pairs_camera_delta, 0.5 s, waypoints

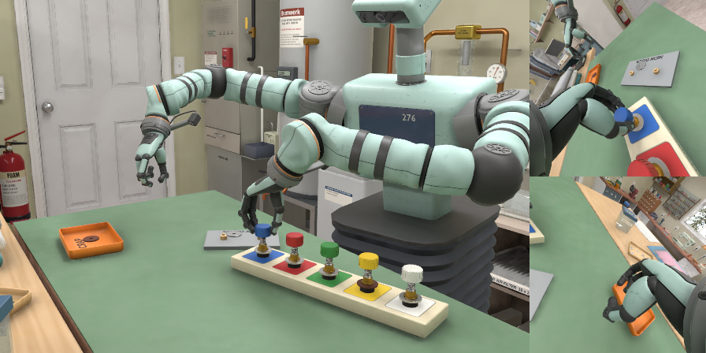R -232 20 1125, 16 98 15, -43 21 -88, 14, tips 14 20 90, 14 58 92, 6 36 62. L -3 95 980, 0 97 24, 85 13 -52, 25, tips 17 -20 104, 20 -58 105, 5 -57 105. Base. Camera 1263, 0 -97 -23

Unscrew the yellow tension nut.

R: position x=+0 y=+0 z=+0 grip=+1 thumb thumb_x=+0 thumb_y=-1 thumb_z=+0 index index_x=+0 index_y=+0 index_z=+0 middle middle_x=+0 middle_y=+0 middle_z=+0 | L: position x=+0 y=-1 z=-1 rotation rx=+0.0 ry=+0.1 rz=+0.0 grip=+16 thumb thumb_x=-4 thumb_y=+7 thumb_z=+0 index index_x=+0 index_y=-7 index_z=+0 middle middle_x=+0 middle_y=-10 middle_z=+0 | base forward=+0 left=-1 turn_left=+0.0
